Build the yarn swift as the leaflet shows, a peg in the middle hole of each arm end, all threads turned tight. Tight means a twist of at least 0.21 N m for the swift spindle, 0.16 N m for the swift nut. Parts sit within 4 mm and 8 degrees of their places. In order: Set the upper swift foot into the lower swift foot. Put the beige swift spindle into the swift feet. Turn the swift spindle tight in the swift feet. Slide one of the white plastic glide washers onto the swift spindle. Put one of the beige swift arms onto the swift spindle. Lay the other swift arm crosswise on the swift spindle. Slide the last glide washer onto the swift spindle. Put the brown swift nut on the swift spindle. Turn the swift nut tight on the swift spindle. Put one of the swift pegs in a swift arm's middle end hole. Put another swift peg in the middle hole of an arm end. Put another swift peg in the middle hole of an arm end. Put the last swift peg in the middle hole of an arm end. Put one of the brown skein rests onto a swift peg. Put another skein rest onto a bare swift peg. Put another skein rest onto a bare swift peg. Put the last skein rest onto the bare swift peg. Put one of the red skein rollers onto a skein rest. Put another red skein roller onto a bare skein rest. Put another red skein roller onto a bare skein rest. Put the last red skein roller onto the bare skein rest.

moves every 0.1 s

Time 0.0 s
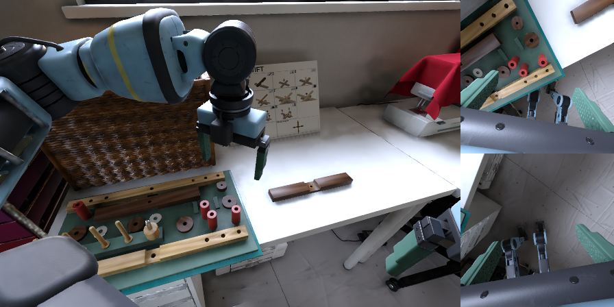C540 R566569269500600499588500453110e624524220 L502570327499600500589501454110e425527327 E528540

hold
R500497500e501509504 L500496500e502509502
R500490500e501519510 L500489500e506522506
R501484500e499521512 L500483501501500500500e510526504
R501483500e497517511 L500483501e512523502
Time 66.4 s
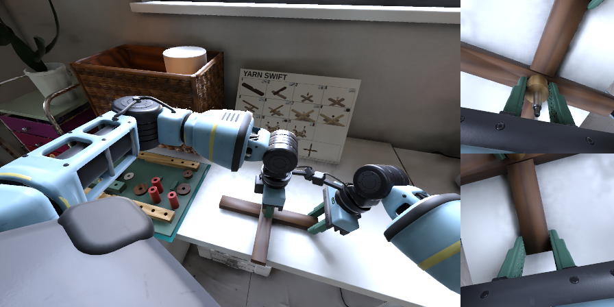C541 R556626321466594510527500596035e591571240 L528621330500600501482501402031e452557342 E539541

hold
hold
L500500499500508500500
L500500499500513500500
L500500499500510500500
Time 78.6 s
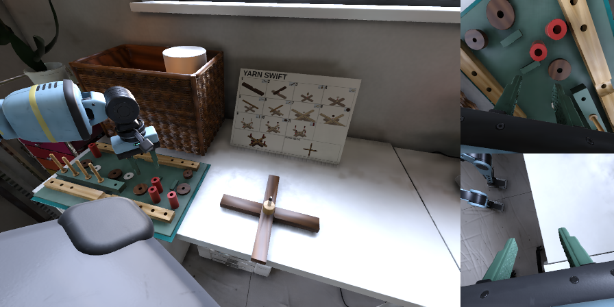C541 R604585276466593510528500596062e621554196 L435610359500600500415500447045e376544310 E539541

L456513513500482501500
L457514514500483500500
L462513512500487500500
L469510509501491501500
L482506505
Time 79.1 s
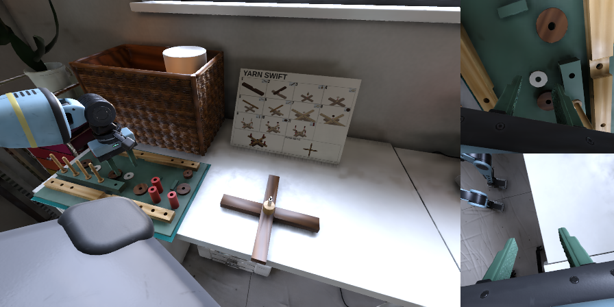C541 R604586276466593510528500596062e621554196 L415617365500600500431500428045e371545303 E539541

L494502502
L500500501500500500500
hold
L501501500
L501510499
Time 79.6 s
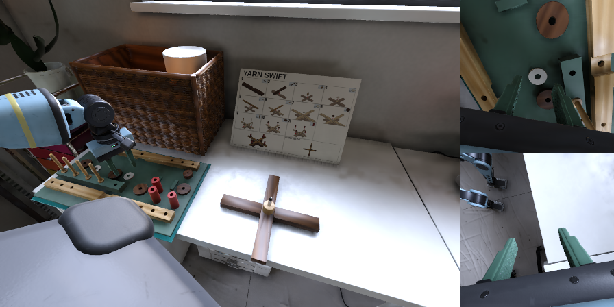C541 R604586276466593510528500596062e621554196 L415617365500600500431500428045e371545303 E539541

L501518499
L501518500
L500513500
L500507500
hold
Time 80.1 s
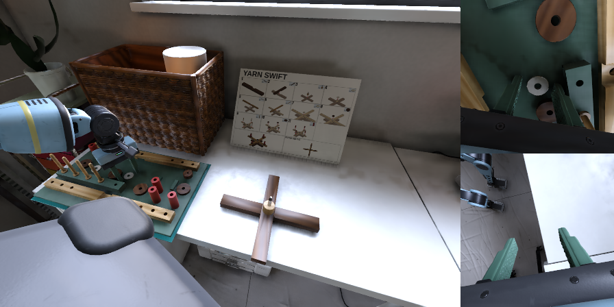C541 R604586276466593510528500596062e621554196 L415624365500600500431500428045e372545305 E539541

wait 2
L500500500500500500460
L500500500500500500460
L500500500500500500461
hold
L500493500
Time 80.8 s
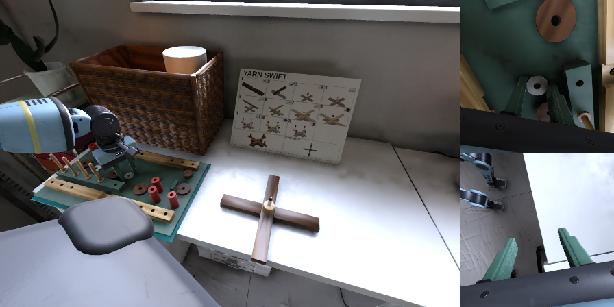C541 R604586276466593510528500596062e621554196 L415624365500600500431500428030e372545305 E539541

L501482499e496502495
L510475497e497503496
L525474492
L538477487
L546480485
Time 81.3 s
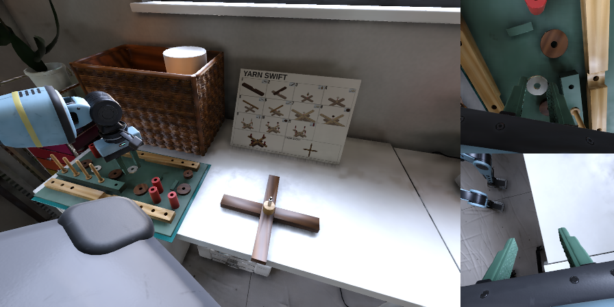C541 R604586276466594510528500596062e621554196 L425613362500600501431500428030e373545305 E539541

L549484484
L550488483
L550491483
L551493483499500499500
L551494482
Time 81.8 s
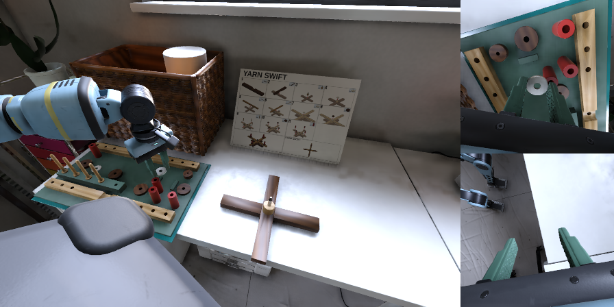C541 R604586276466594510528500596062e621554196 L452606353500600500431500428030e383545318 E539541

L552494483
L552494483e536497530
L551495483e540495528
L551495483e543496526
L551496482e547497524
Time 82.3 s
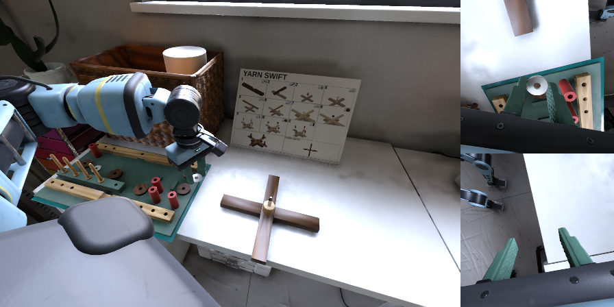C541 R604586276466594510528500596062e621554196 L481603343499600500431500428030e404544334 E539541

L552497483
L551498484
L551500483
L552500483
L552501483e554500506
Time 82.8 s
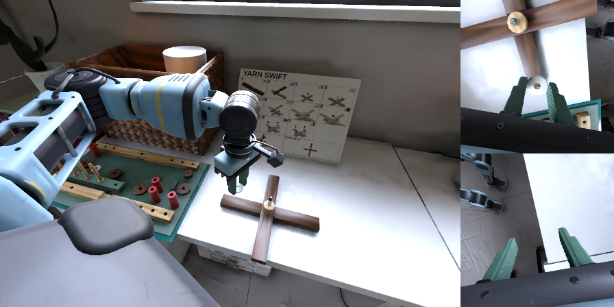C541 R604586276466594510528500596062e621554196 L509602333499600500431500428030e433544343 E539541

L551502483e554498502
L547502484e548499499
L539502487e539501497
L527501491
L512501496
